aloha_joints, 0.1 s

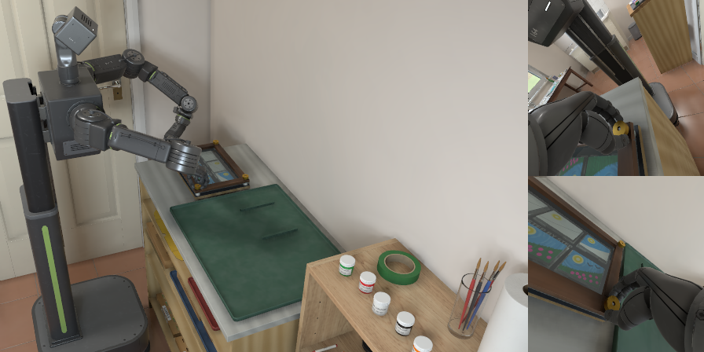R joints 82 45 -114 126 30 -81 112, 442 -151 893, 0 0 -100, 97 -25 0, 17, tips 12 25 104, 20 55 105, 5 54 105, -9 36 47, -18 35 42. L joints 89 34 -118 83 130 -76 -120, 442 159 895, 0 0 -100, 90 43 -1, 19, tips 13 -23 104, 20 -55 105, 5 -54 105, -9 -36 47, -18 -35 43. Torso joints 768. Base. Camera -143 -1773 2000, 40 75 -52, 90 -44 6
[1.558, 0.594, -2.068, 1.441, 2.270, -1.333, -2.098, 0.23, 0.013, -0.023, 0.104, 0.020, -0.055, 0.105, 0.005, -0.054, 0.105, -0.009, -0.036, 0.047, -0.018, -0.035, 0.043, 1.427, 0.780, -1.998, 2.206, 0.515, -1.411, 1.949, 0.21, 0.012, 0.025, 0.104, 0.020, 0.055, 0.105, 0.005, 0.054, 0.105, -0.009, 0.036, 0.047, -0.018, 0.035, 0.042, 0.768, 0.000, 0.000, 0.000]

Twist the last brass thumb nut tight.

[1.560, 0.593, -2.070, 1.442, 2.267, -1.334, -2.095, 0.05, 0.013, -0.035, 0.101, 0.019, -0.048, 0.103, 0.005, -0.049, 0.103, -0.009, -0.036, 0.047, -0.018, -0.034, 0.043, 1.429, 0.778, -1.996, 2.206, 0.521, -1.416, 1.946, 0.02, 0.016, 0.042, 0.098, 0.019, 0.047, 0.102, 0.004, 0.048, 0.102, -0.009, 0.036, 0.047, -0.018, 0.035, 0.042, 0.768, 0.000, 0.000, 0.000]
